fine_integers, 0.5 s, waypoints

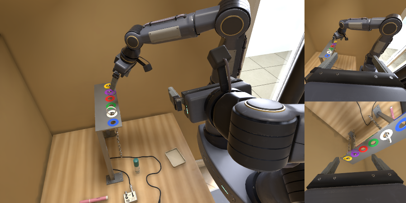R 433 -406 1174, 33 -30 -90, 68 73 0, 102. L 315 15 1381, -17 -93 -33, -98 14 12, 110. Base. Camera 525 344 1645, -23 -75 -63, -95 32 -4
43268,-40572,117369,9935,25160,-2263,10166,31486,1519,138062,13693,-14522,8402,11000,0,0,0

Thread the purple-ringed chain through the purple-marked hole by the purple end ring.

40080,-37541,119509,9936,25168,-2270,10966,31494,1545,138073,13695,-14525,8423,11000,1,-1,-1
